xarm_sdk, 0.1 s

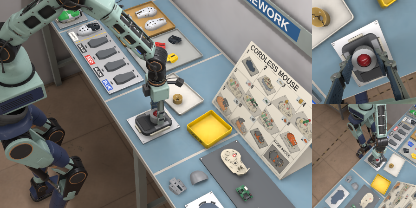R 435 -345 54, 1 -1 -100, -22 -97 1, 54. Camera -139 -1243 1334, 35 56 -75, 85 -53 0
arm.set_servo_cartesian([434.8, -344.7, 53.8, 179.7, -0.6, -13.0])
arm.set_gripper_position(331)

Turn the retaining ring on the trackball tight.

arm.set_servo_cartesian([433.9, -344.1, 51.8, 179.7, -0.6, -19.9])
arm.set_gripper_position(269)
